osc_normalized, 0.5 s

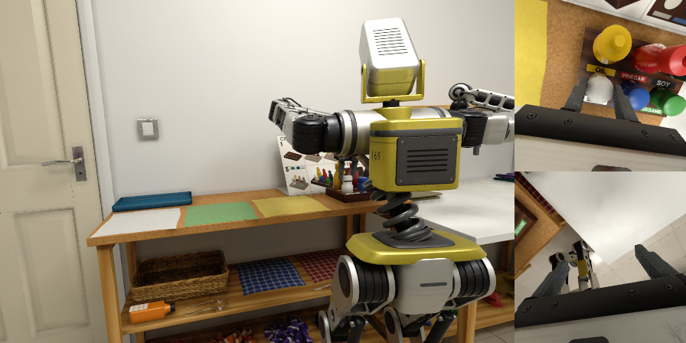R 260 -360 192, 0 0 -100, -26 -97 0, 110. L 404 -10 97, 20 4 -98, 20 -98 0, 42. Base. Camera -730 395 301, 99 -3 -15, -4 -100 -4

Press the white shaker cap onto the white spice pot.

[0.000, 0.000, 0.000, 0.000, 0.000, 0.000, -1.00, -0.018, -0.007, -0.013, 0.000, 0.000, 0.000, 0.42, 0.000, 0.000, 0.000]
